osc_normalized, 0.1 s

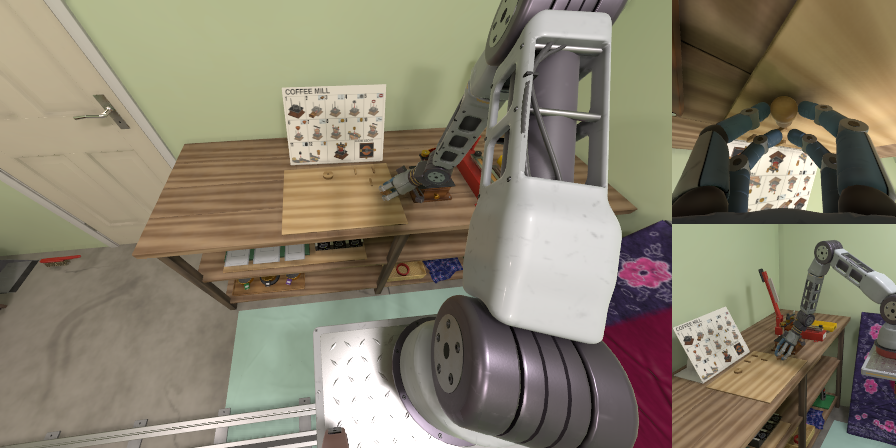R 792 -77 37, 46 36 -81, -62 79 0, 30, tips 18 -22 147, 18 23 147, -18 11 146, -18 -10 147. Base. Head -6 54. Camera 195 183 672, 58 -6 -81, -10 -99 0

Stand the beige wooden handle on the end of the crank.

[0.000, 0.000, 0.000, 0.000, 0.000, 0.000, 0.53, 0.000, 0.000, 0.000, 0.000, 0.000, 0.000, 0.000, -0.010, 0.000, 0.000, 0.009, 0.000, 0.000, 0.000, 0.000, 0.000, 0.000]
